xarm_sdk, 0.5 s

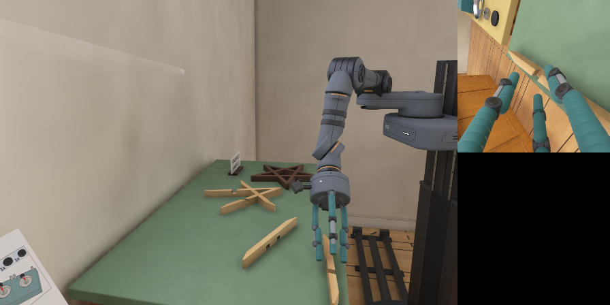R 512 471 54, 18 74 -65, 77 -51 -38, 47. Base. Camera 768 1199 486, -3 -97 -24, -100 4 -3
arm.set_servo_cartesian([511.9, 471.4, 54.4, -149.7, -41.5, 35.1])
arm.set_gripper_position(315)
base.move(0.0, 0.0, 0.0)

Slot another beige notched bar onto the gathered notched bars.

arm.set_servo_cartesian([514.1, 475.9, 31.5, -149.7, -41.6, 35.1])
arm.set_gripper_position(250)
base.move(0.0, 0.1, 0.0)
